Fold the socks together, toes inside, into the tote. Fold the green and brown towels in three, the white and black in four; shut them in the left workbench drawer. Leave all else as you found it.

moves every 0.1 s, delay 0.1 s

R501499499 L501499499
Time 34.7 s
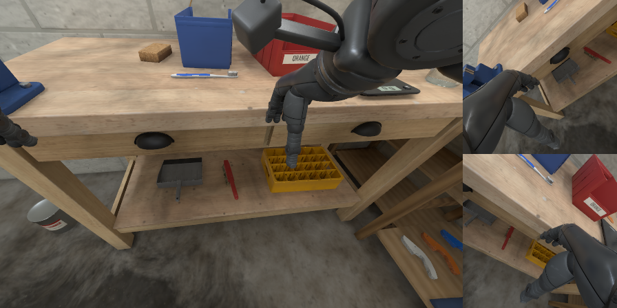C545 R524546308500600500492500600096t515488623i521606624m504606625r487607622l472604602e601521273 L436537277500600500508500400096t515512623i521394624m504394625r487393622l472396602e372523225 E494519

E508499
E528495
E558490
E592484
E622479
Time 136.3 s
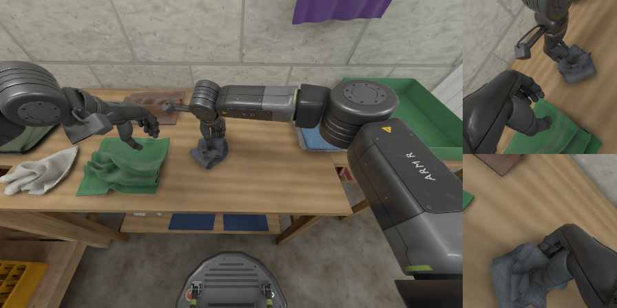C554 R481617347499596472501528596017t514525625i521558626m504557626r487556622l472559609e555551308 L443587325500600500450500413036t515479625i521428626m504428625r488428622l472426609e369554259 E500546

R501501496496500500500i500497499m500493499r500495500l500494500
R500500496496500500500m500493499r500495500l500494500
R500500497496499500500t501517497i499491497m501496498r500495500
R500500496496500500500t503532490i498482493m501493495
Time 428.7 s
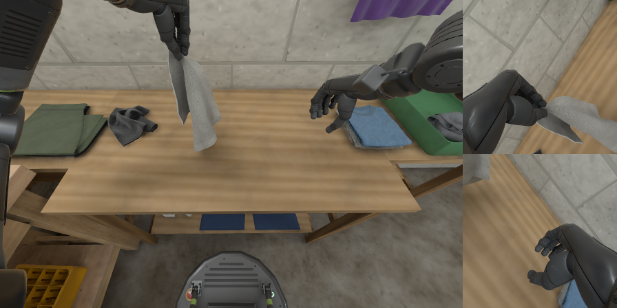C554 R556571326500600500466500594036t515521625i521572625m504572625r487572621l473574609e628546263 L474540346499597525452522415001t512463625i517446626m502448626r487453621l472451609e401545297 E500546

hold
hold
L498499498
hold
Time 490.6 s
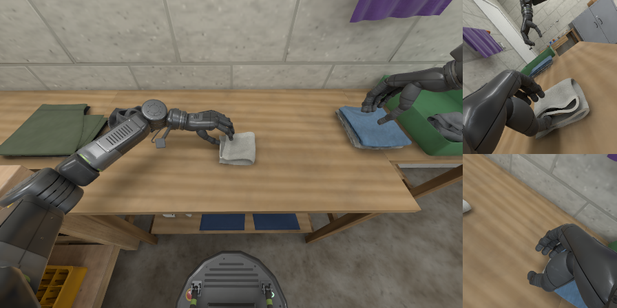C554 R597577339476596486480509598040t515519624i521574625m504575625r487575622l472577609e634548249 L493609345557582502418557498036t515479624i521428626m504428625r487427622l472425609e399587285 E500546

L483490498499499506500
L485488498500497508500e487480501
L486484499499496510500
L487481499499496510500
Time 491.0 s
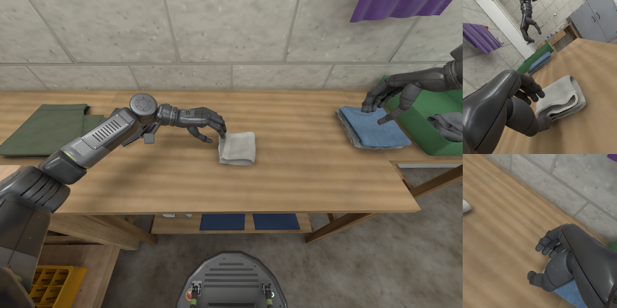C554 R597577339476596486480509598040t515519624i521574625m504575625r487575622l472577609e634548249 L486606344551586502414551496036t515479624i521428626m504428625r487427622l472425609e394582284 E500546

L489479499499497510500
L490478499500497509500
L493480499500497508500
L495485498500498506500
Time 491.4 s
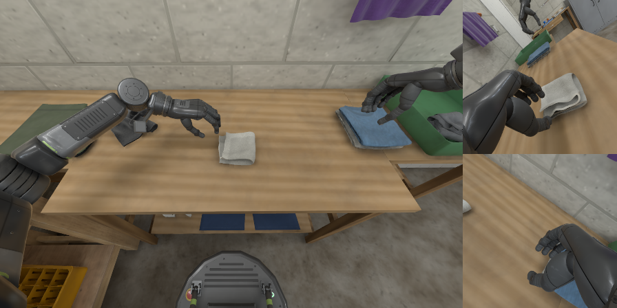C554 R597577339476596486480509598040t515519624i521574625m504575625r487575622l472577609e634548249 L481599345539592503408539491036t515479624i521428626m504428625r487427622l472425609e391573285 E500546

L497491499
hold
hold
hold
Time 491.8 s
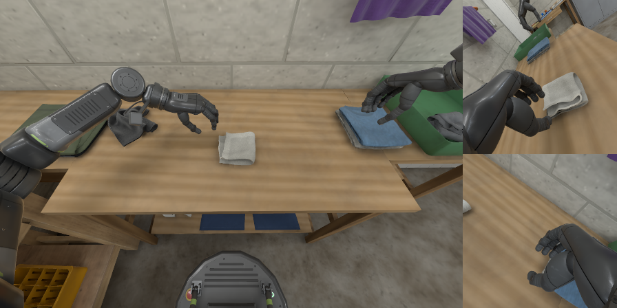C554 R597577339476596486480509598040t515519624i521574625m504575625r487575622l472577609e634548249 L480595345534594504407534489036t515479624i521428626m504428625r487427622l472425609e390569286 E500546

hold
hold
hold
L500499498
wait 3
L506499500499501502500t500502500i500498500m500498500r500497500l500498500
L513499500499502505500t500508500i500492500m500492500r500492500l501494500
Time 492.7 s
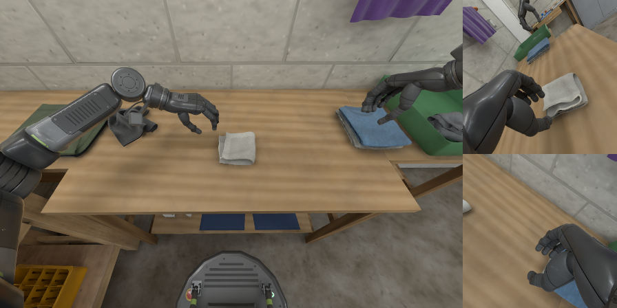C554 R597577339476596486480509598040t515519624i521574625m504575625r487575622l472577609e634548249 L480595344534594504407534489036t515479624i521428626m504428625r487427622l472425609e390569286 E500546

L523498499500504508500t500510500i500490500m500490500r500490500l500490500
L528498499500504509500e523486522
L531498498500505510500l500496500
L531498498499505511500l500499500
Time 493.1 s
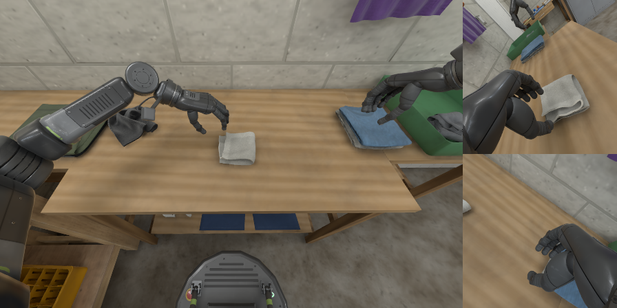C554 R597577339476596486480509598040t515519624i521574625m504575625r487575622l472577609e634548249 L487595344526597502404526493054t515487625i521419626m504419625r487418622l472416609e396567292 E500546

L530498498500505511500
L530498498500505510500
L530500497500504510500
L532502497500503511500
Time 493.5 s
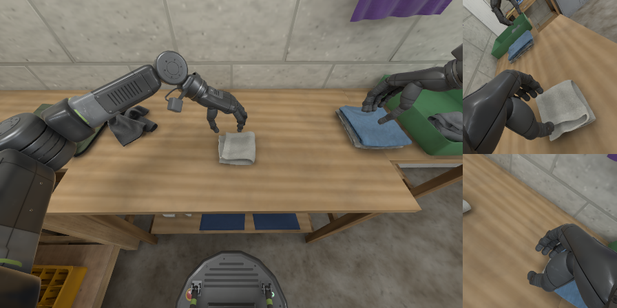C554 R597577338476596486480509598040t515519624i521574625m504575625r487575622l472577609e634548249 L499595343512599500401512500056t515489624i521418626m504418625r487417622l472415609e408561300 E500546

L533507496500502511500e539486515
L534510495501502511500
L530514495501502511500
L526517495501503511500
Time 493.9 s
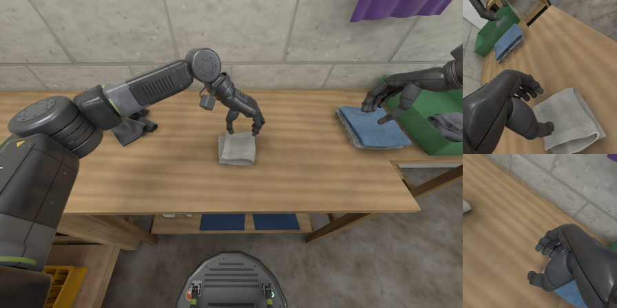C554 R597577339476596486480509598040t515519624i521574625m504575625r487575622l472577609e634548249 L511598343497600499400497503056t515489624i521418626m504418625r487417622l472415609e422556306 E500546

L517519497501502509500
L509520498501502507500
L502523498
L500526498500500502500
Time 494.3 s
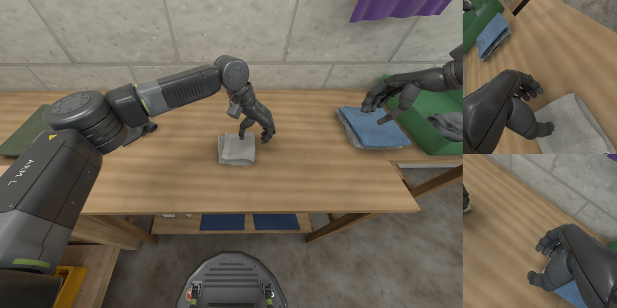C554 R596577339476596486480509598040t515519624i521574625m504575625r487575622l472577609e633548249 L518606342484599501401484506056t515489624i521418626m504418625r487417622l472415609e434556308 E500546

L499524499
L500518499
L499509499
hold
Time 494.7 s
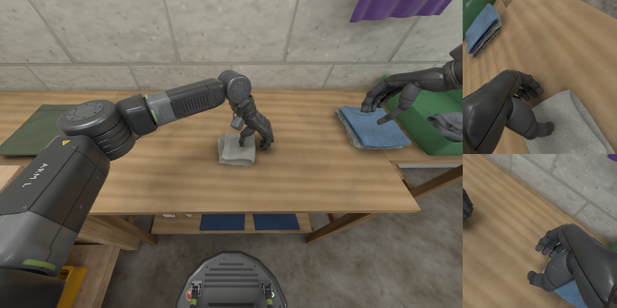C554 R596577339476596486480509598040t515519624i521574625m504575625r487575622l472577609e633548249 L518615341482598500402482506056t515489624i521418626m504418625r487417622l472415609e435561308 E500546

hold
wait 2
L499500499
hold
L499501499
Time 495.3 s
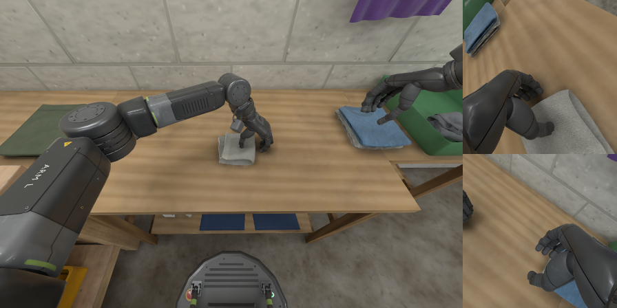C554 R596577339476596486480509598040t515519624i521574625m504575625r487575622l472577609e633548249 L518616341482598501402482506056t515489624i521418626m504418625r487417622l472415609e435562308 E500546

L499501499
L499501499
L499501499
hold
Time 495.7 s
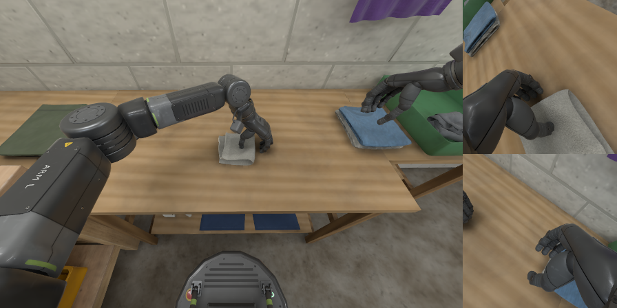C554 R596577339476596486480509598040t515519624i521574625m504575625r487575622l472577609e633548249 L518617341482598501402482506056t515489624i521418626m504418625r487417622l472415609e435562308 E500546

hold
Lt501500500
hold
hold
hold
L499500499
hold
hold
Lt501501500
L498500499
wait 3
Lt500495500i500505500m500505500r500505500l500506500
L497500499
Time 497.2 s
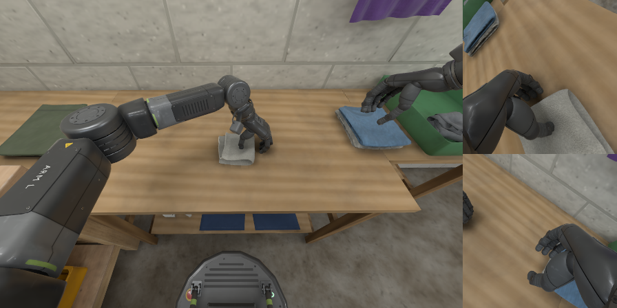C554 R596577339476596486480509598040t515519624i521574625m504575625r487575622l472577609e633548249 L518617341482598501402482506056t515489624i521417626m504418625r487417622l472415609e435562308 E500546

Lt500495500i500505500m500505500r500505500
L496500499t500495500i500505500m500505500r500505500l500506500
L497500500i500506500m500505500r500506500l500506500
L496500500500500501500t500496500i500506500m500505500r500506500l500506500
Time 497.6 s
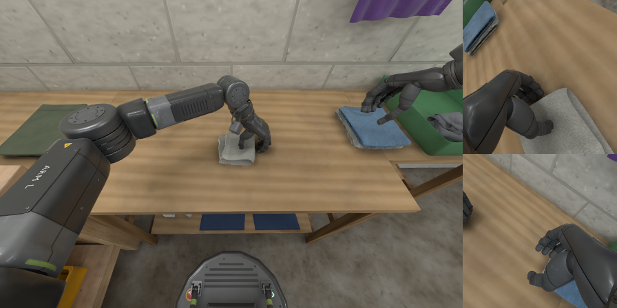C554 R596577339476596486480509598040t515519624i521574625m504575625r487575622l472577609e633548249 L517617341482598501402482506047t515485624i521423626m504423625r487423622l472422609e435562308 E500546

Lt500496500i500506500m500505500r500506500l500505500
L496500499500500501500t500495500i500506500m500505500r500506500l500505500
L496500499500500501500t500495500i500506500m500505500r500506500l500505500
L496500500t500495500i500506500m500505500r500506500l500505500
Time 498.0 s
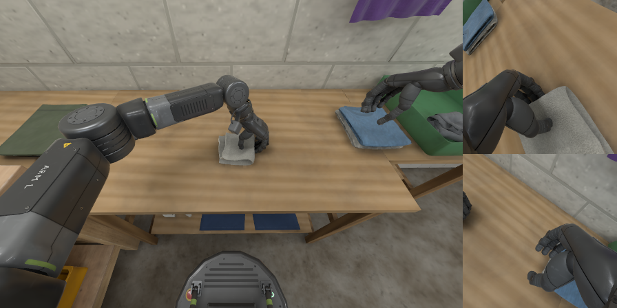C554 R596577339476596486480509598040t515519624i521574625m504575625r487575622l472577609e633548249 L516617341481598500402481506037t515482624i521431626m504430625r487430622l472429609e434562308 E500546

L497500500501500502500t501495500i500506500m500505500r500506500l500505500
L497500500501500502500t501494500i500506500m500505500r500506500l501505500
L496500499500500503500t500494500i500507500m500505500r500506500l501505500
L496500500500500502500t500494500i500507500m500505500r500506499l500505500
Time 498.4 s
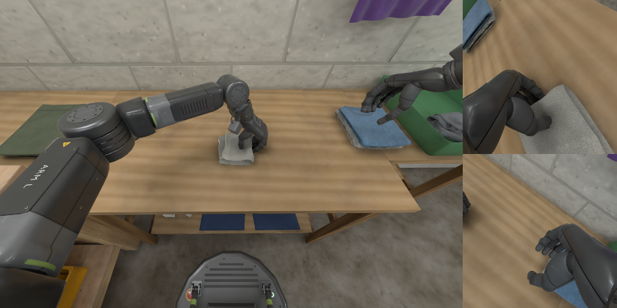C554 R596577339476596486480509598040t515519624i521574625m504575625r487575622l472577609e633548249 L515617342478598501403478506026t515478625i521437626m504436625r487438622l472436609e435562308 E500546

L496500500500500503500t500493500i500508499m500505500r500506499l500505500
L497500500500500503500t500492500i500509499m500505500r500506500l500505500
L496500499500500503500t500491499i500508499m500505500r500505500l500505500
L496501499500500503500t500496499i500507499m500505500r501505500l500505500
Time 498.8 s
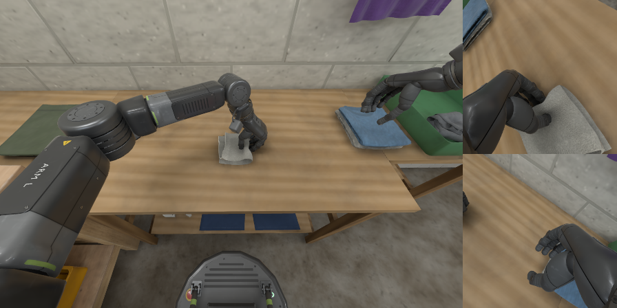C554 R596577339476596486480509598040t515519624i521574625m504575625r487575622l472577609e633548249 L514617342475597501403475506017t515474625i521444626m504441626r487444622l472442609e436561308 E500546

L496501499501500504500i499503499m500506500r501506500l500505500
L497500499501500504500m500506500r500506500l500505500
L496500500501500504500m500506499l500505500
L496500500500500504500m500507499
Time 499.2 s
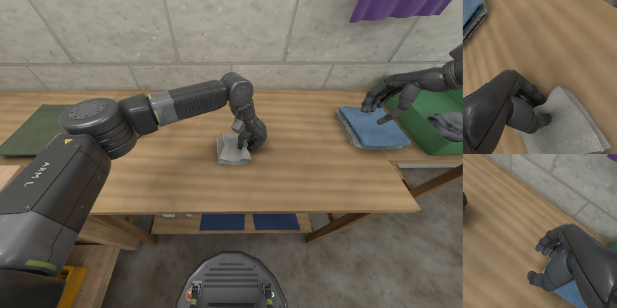C554 R596577339476596486480509598040t515519624i521574625m504575625r487575622l472577609e633548249 L513617342470595502405470506013t515474625i521447626m504447626r488450622l472448609e437560308 E500546

L496500500500500505500t500488497i500505498m500503498
L497500499500500505500t501477494i499511496m500505497
L498500499500500505500t502467488i499516493m501507495
L497501499501500505500t503467488i499516493
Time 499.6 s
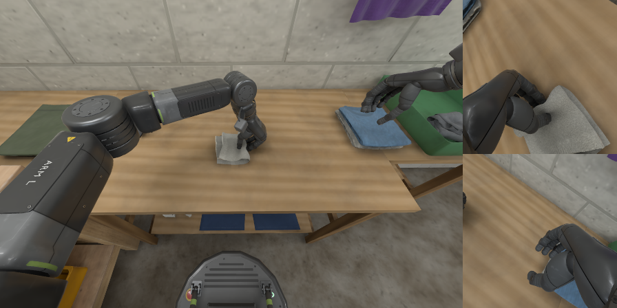C554 R596577339476596486480509598040t515519624i521574625m504575625r487575622l472577609e633548249 L512617342464593502407464506008t516472625i521449625m504450625r487453622l472451609e439558308 E500546

L498500500501500504500i498516493
L498500499m500508496
L499500500500500501500t503468488i500517493
L498500499t503468487m500509496
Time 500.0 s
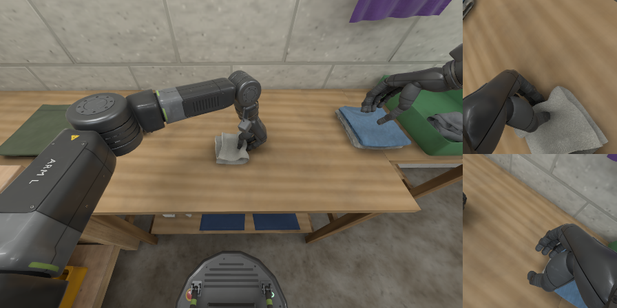C554 R596577339476596486480509598040t515519624i521574625m504575625r487575622l472577609e633548249 L512617342460591502409460506005t516470625i520449625m505450625r487453622l472451609e441557309 E500546

Li497517492
Lt502466486i495517492m500511495
hold
hold
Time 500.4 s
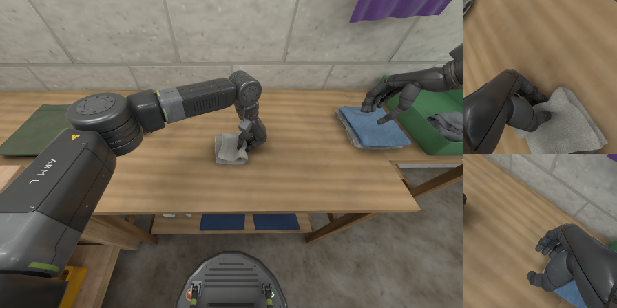C554 R596577339476596486480509598040t515519624i521574625m504575625r487575622l472577609e633548249 L511617342459591502409459506005t517470625i523450625m504450626r487453622l472451609e441557309 E500546

Lt502466487
L499498499i497518492m503509496
L498494500500500499500
L498488500500500498500m503510495
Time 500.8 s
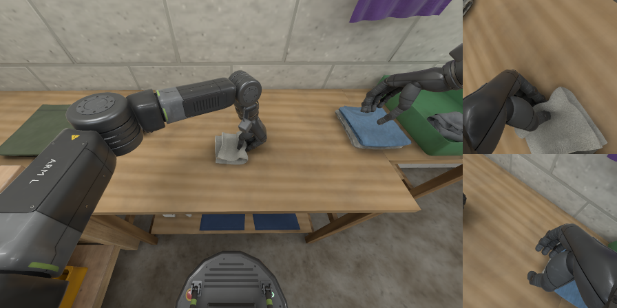C554 R596577339476596486480509598040t515519624i521574625m504575625r487575622l472577609e633548249 L511617342459591502409459506004t516470625i521450626m503451626r487453622l472451609e441557309 E500546

L496481500
L495475499501500497500
L494473499501499497500t503466486
L493472499500498497500
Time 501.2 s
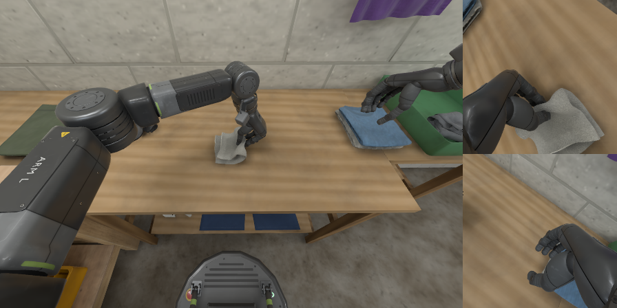C554 R596577339476596486480509598040t515519624i521574625m504575625r487575622l472577609e633548249 L510610342462592503408462506004t516469625i520450625m505451626r487453622l472451609e439555309 E500546

L492473499499498497500
L491474499500497497500
L489474499500497497500e488487499
L488474499500497498500
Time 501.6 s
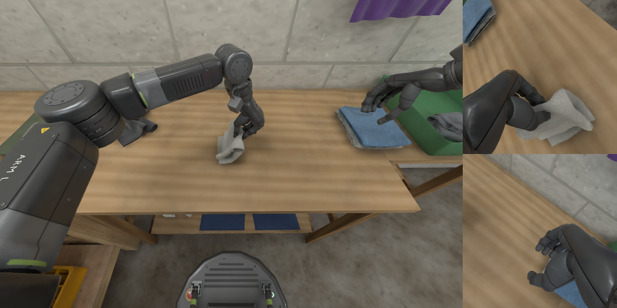C554 R596577339476596486480509598040t515519624i521574625m504575625r487575622l472577609e633548249 L508601342465594501406465503004t516469625i520450625m505451626r487453622l472451609e434551308 E500546

L486474499500497498500
L486475499500497498500
L487480499500497498500
L490486499500498498500
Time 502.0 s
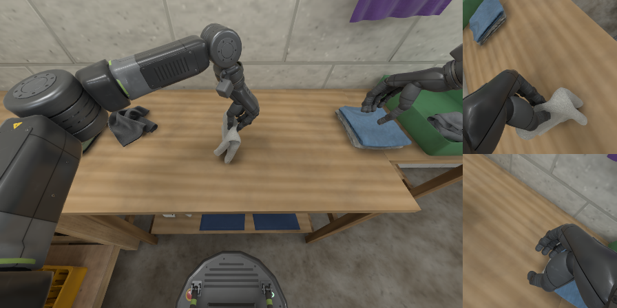C554 R596577339476596486480509598040t515519624i521574625m504575625r487575622l472577609e633548249 L503591342468595500405468499004t516469625i520450625m505451626r487453622l472451609e428546308 E500546

L495492499
hold
hold
L499499499
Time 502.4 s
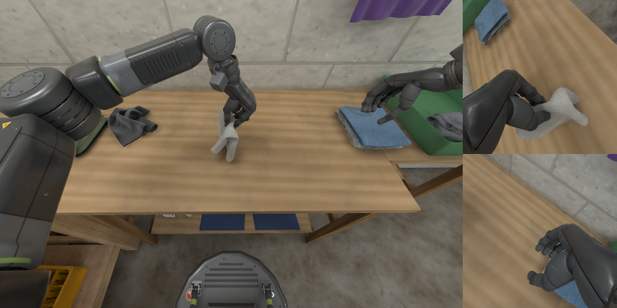C554 R597577339476596486480509598040t515519624i521574625m504575625r487575622l472577609e634548249 L502589342469595500405469498004t516469625i520450625m505451626r487453622l472451609e426545307 E500546

hold
hold
hold
hold
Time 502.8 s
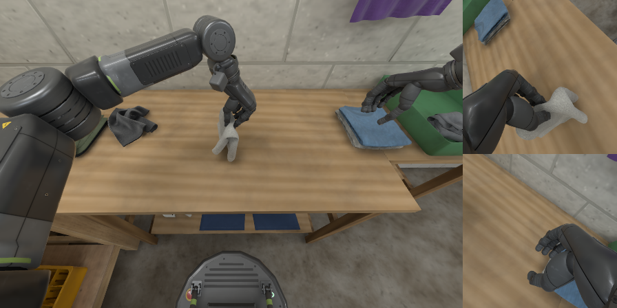C554 R596577339476596486480509598040t515519624i521574625m504575625r487575622l472577609e634548249 L501589342469595500405469498004t516469625i520450625m505451626r487453622l472451609e426545307 E500546

hold
hold
hold
hold
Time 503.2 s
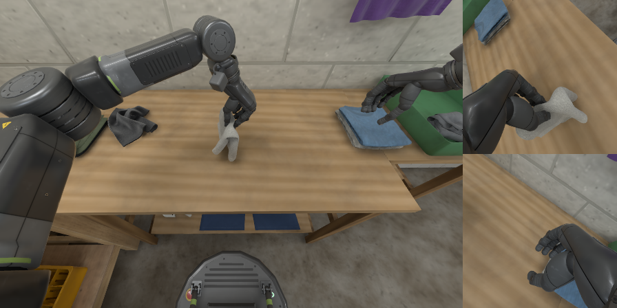C554 R596577339476596486480509598040t515519624i521574625m504575625r487575622l472577609e633548249 L501589342469595500405469498004t516469625i520450625m505451626r487453622l472451609e426545307 E500546

hold
hold
hold
hold
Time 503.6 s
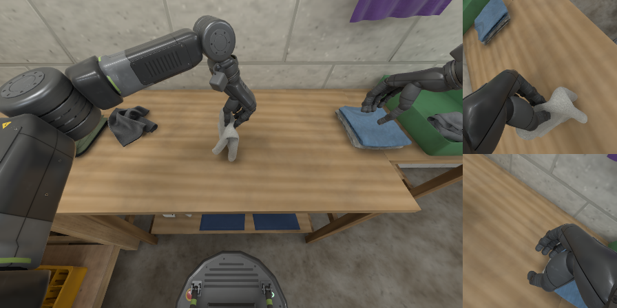C554 R596577339476596486480509598040t515519624i521574625m504575625r487575622l472577609e633548249 L501589342469595500405469498004t516469625i520450625m505451626r487453622l472451609e426545307 E500546

R496497497501500500500 L498497497500496500500
R493496496502499499500 L497494495500491500500
R490495493502499498500 L495491493500486500500
R487494492502498497500 L494490492500484500500
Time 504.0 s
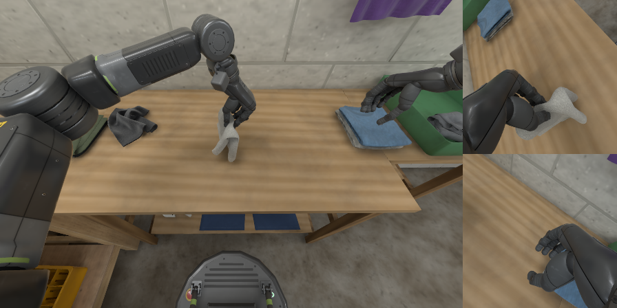C554 R595576338477597487480508598040t515519624i521574625m504575625r487575622l472577609e634548248 L501588341469595497405469491004t515469625i520450625m505451626r487453622l472451609e425545307 E500546

R486494491502498497500 L493489492499482500500e490488496
R486493492502498497500 L493488492499481501500
R486494492502498497500 L493488492499481501500
R486494491502498497500 L493489491500482500500
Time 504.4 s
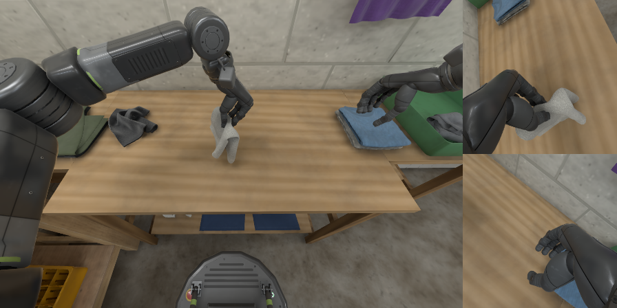C554 R591575335481598489478506597040t515519624i521574625m504575625r487575622l472577609e634548247 L499584338470595489410468469004t515469625i520450625m505451626r487453622l472451609e421541306 E500546

R485494491502498497500 L493489491500482500500
R486493491502498497500 L493488491500481500500
R486494491502498497500 L493488491499481501500
R486494491503498497500 L493489491499481501500
